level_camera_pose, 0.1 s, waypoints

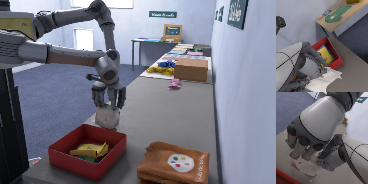R -95 411 972, 1 100 2, 35 -2 94, 0, tips 17 40 134, 25 53 135, 7 56 136, -12 52 131. L -175 411 994, -1 100 -1, 35 1 94, 0, tips 17 -41 134, 27 -54 135, 6 -56 136, -12 -52 131. Base. Camera 586, 1 33 94, 100 -3 0
R476603493501600502535498594000t500500500i500500500m500500500r500500500 L456603498499600499535501594000t500500500i500500500m500500500r500500500 B500500500

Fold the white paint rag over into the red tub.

R475604491500600501535499594000t504533485i495482491m499489494 L455604496500600499534501594000t504469485i494516492m500511494
